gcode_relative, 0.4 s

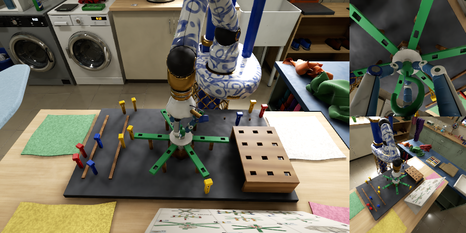R 511 -208 120, 0 0 -100, 23 -97 0, 24, tips 0 -21 146, 17 10 146, -17 10 146. Base. Camera 965 -214 614, -73 -2 -69, -2 100 -1

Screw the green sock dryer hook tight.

G91 G1 X-0.4 Y-0.1 Z-2.4 A0.0 B0.1 C-31.3 S8.4
M100 (thumb) 0.0 6.2 -2.9
M100 (index) -7.5 -3.2 -4.8
M100 (middle) 6.8 -5.7 -4.3
